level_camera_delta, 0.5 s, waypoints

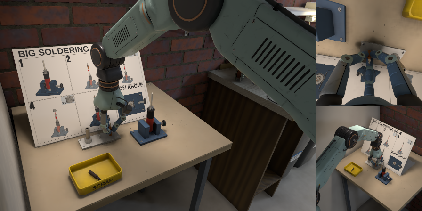R -122 455 627, 1 100 0, -96 1 -27, 5, tips 0 -11 147, 9 6 147, -8 5 147. Base. Camera 491, 4 49 87, 100 -9 0

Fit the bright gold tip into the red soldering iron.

R500456500500500500495t500506497i493495496m506496497 B500500500
